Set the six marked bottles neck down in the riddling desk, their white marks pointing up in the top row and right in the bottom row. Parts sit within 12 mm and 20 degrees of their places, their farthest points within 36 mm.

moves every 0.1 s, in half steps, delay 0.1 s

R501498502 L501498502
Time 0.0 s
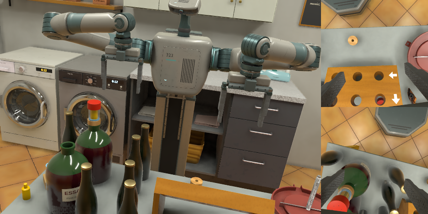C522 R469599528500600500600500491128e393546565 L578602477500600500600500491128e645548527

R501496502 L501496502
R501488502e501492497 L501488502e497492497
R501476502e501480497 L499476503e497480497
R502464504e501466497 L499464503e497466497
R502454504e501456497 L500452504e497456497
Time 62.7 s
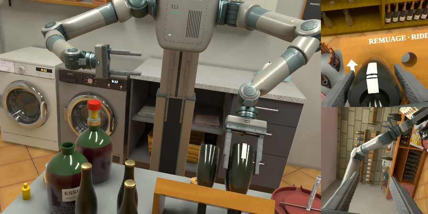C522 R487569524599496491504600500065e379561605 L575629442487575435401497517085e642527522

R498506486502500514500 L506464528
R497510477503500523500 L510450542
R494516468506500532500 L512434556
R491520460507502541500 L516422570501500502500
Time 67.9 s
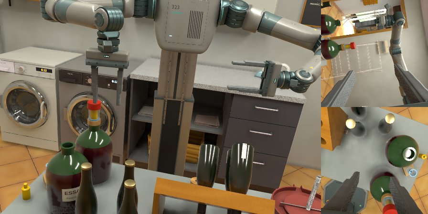C522 R465593469500600500400500500065e404524533 L573568509400500500500400500085e690539570

B543496547
B535497539
B525497528
B512499515
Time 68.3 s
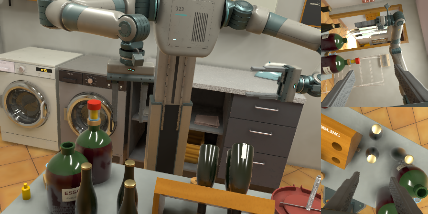C522 R485593444500600501401500487065e416524499 L587569496401500487500400500085e696539574

hold
hold
hold
hold
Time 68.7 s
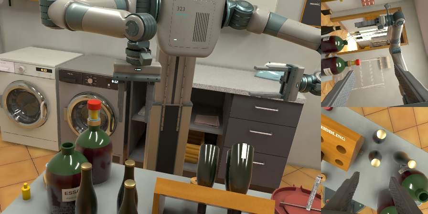C522 R488592443500600500401500486065e418524493 L589568498401500486500400501085e697539576

hold
hold
hold
hold
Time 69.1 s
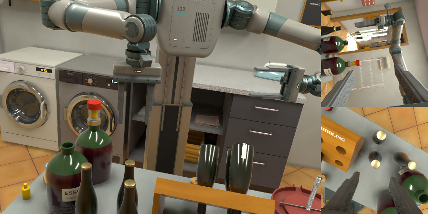C522 R488593442500600501401500486065e419524493 L589569496401500486500400500085e697539575

hold
hold
hold
hold
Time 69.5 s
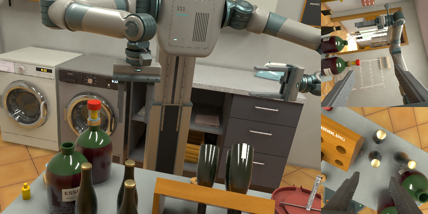C522 R488593443500600500401500486065e419524493 L589568497401500485500400500085e697539575

R498510500 L496498499
R498522502500502500500 L494498499
R498546500498502500500 L493498497
R498568498 L493498497
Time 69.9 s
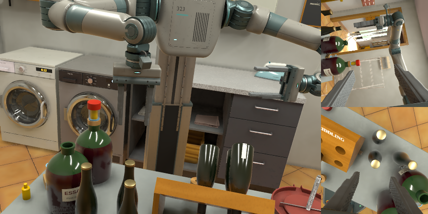C522 R488595442500600500401500486065e419525493 L588569496401500486500400500085e697539575

R496594499 L493498495
R495608497 L493498497
R496608499
R496592499500498498500 L496498501
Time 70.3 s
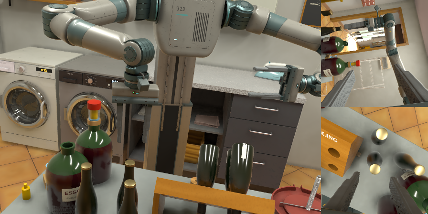C522 R487611441499600500401499487065e420532493 L588569495401500485500400500085e696540574

R498566500
R498544502
hold
hold
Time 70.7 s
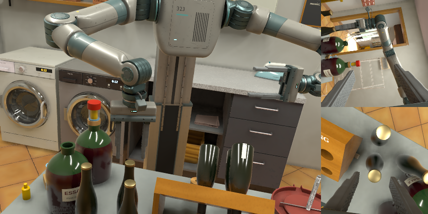C522 R487623441500600500401500486065e421539493 L587569495401500485500400500085e696540574

R498500502
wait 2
R498504502
R498510502
R498520502
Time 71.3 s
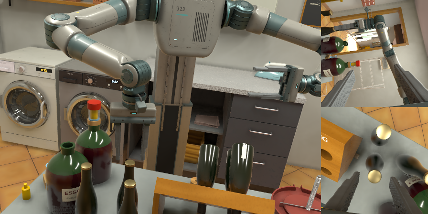C522 R487624441500600500401500486065e421539494 L587569495401500485500400500085e696540574

R498526500
R498534500
R498540502
R499542504
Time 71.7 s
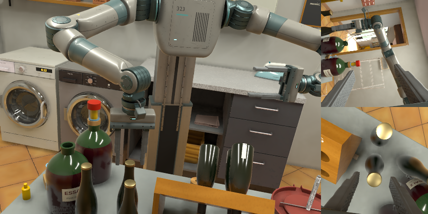C522 R487629441500600500401500486065e422542494 L587569495401500485500400500085e696540574

R498538502
R498534502e513512495
R498530502
R500528502
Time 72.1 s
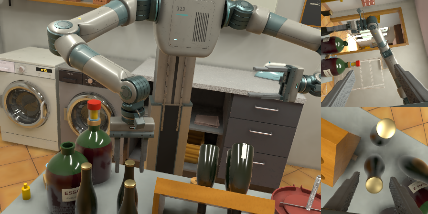C522 R487636441500600500401500486065e423545494 L587569495401500485500400500085e696540574

R498526502
R498522502
R498516500
R500510502
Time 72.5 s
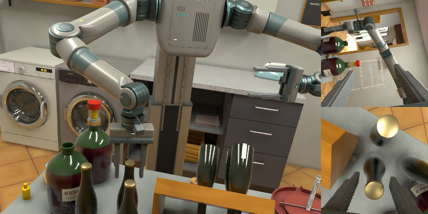C522 R487640441500600500401500486065e424547494 L587569495401500485500400500085e696540574

hold
hold
hold
R498498502500500500460
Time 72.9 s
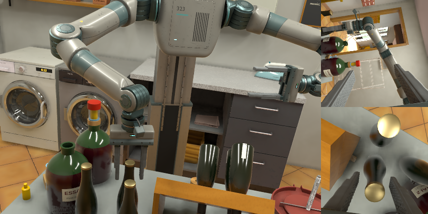C522 R487641441500600500401500486065e425548494 L587569495401500485500400500085e696540574

R498498502500500500460
R498498502500500500460
R498498502500500500490
R498496502500500500490
R498488502500500500490
R498474502
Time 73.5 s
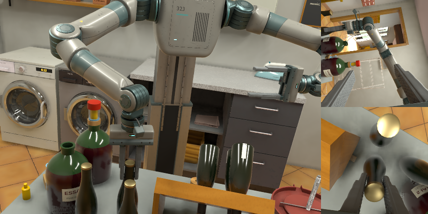C522 R487641441500600500401500486034e425548494 L587569495401500485500400500085e696540574

R498448502
R500416500
R502384500
R502356502498500500500
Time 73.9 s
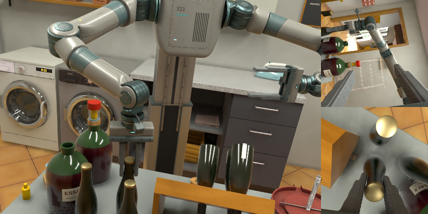C522 R487636441500600501401500486034e423545494 L587569494401500486500400500085e696540574

R501344504
R502340502
R500346502
R500348502e493428495
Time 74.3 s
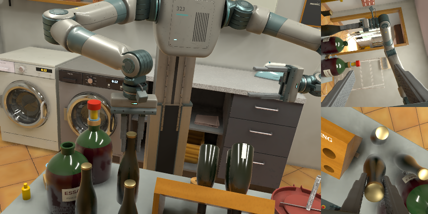C522 R487610441499600500401499486034e420531493 L587569495401500485500400500085e696540574

R501350504500500498500e499434494
R503356506499500496500e499438496
R508374513500500490500e494450501
R514398520501500482500e483464509
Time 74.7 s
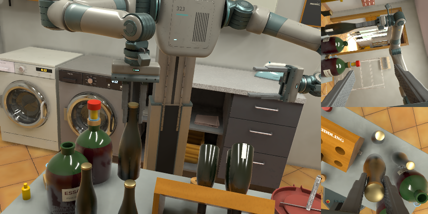C522 R487589441500600501401500486034e419523493 L587568495401500486500400500085e696539574

R522428531503500473500e469484520
R529448537504500465500e460502528
R535468546505500458500e457522532
R538478550506500454500e450532540
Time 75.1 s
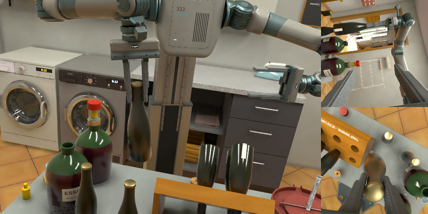C522 R490577445514599502402514486034e414519496 L587569495401500486500400500085e696540574

R538484552507500452500e451534542
R538486552507500452500e453536543
R540486552507500450500e455540545
R544484551507500450500e456540547
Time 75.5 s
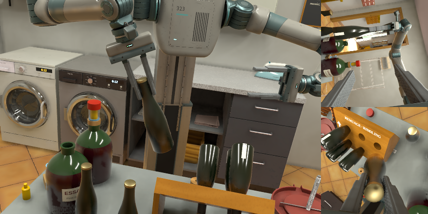C522 R497575453540591506410541487034e405525504 L587569495401500486500400500085e696540574

R544484551507500448500e458542548
R544482551507500448500e467544543
R546480550507500448500e471546542
R546482550509500448500e472548544
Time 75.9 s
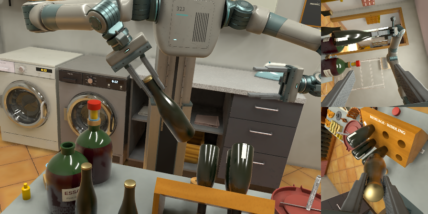C522 R504574462564576509424564489034e397532512 L587569495401500485500400500085e696540574

R548482552508500446500e477548541
R550480552508502446500
R552478551508502446500
R552478551508500446500
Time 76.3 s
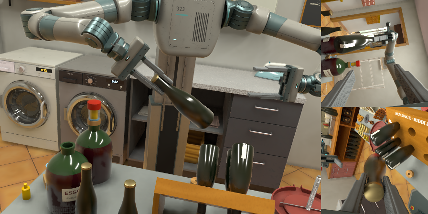C522 R513573470583555512445583492034e393539519 L587569495401500485500400500085e696540574

R557478553508498444500
R559478554508500444500
R561478554508500446500
R558478550509500448500
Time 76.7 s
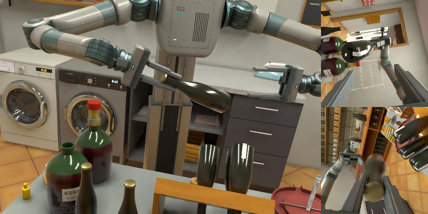C522 R522571478595529513471596495034e392549524 L587569495401500485500400500085e696540574

R549478546507498452500
R541480537506498458500
R527484525504500469500
R518486519504500477500
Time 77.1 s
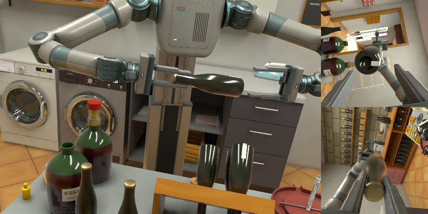C522 R532569486599504514496600499034e397564528 L587569495401500486500400500085e696540574

hold
R506486509
R503488506501498486500
hold
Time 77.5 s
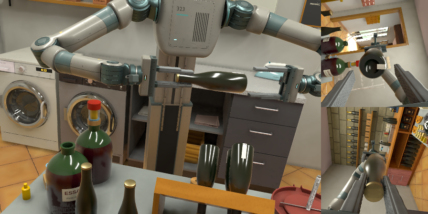C522 R533569487599502513498600500034e397565528 L587569495401500486500400500085e696540573

hold
hold
L496498503500502502500
L490500502
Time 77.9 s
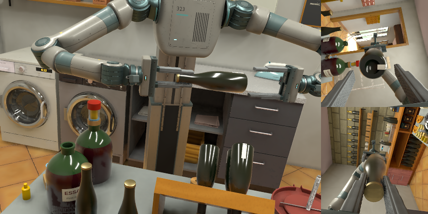C522 R533569487599501514499600500034e397566528 L587569495401500486500400500085e696540573

L479502498501502504500
L464504494499502504500
L446504494
L429502493
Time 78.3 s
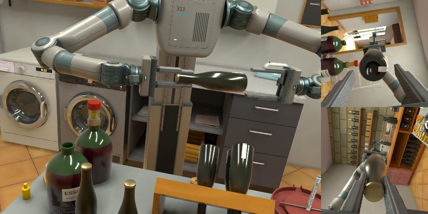C522 R533569487599501514499600500034e397566528 L584569494401498487502400500085e695542571

L415498491500500502500
L409496490
L409494492
L419496493e469518445
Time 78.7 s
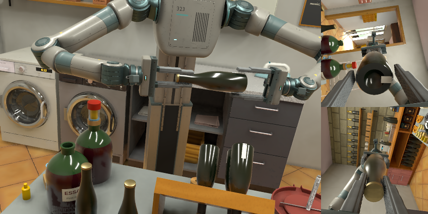C522 R533569487599501514499600500034e397566528 L570570492401497487503400500085e691547563

L434496496
L453496499
L472496501
L486496503
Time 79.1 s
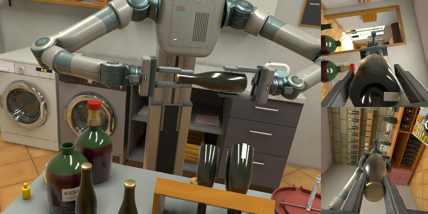C522 R533569487599501514499600500034e397566528 L559569490401497487503400500085e687550555

L494498503
hold
hold
hold
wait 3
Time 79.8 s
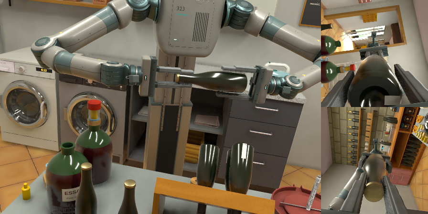C522 R533569487599501514499600500034e397566528 L557569490401497487503400500085e686550554

L501496506
hold
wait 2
L499498504500500500460
L499498504500500500460
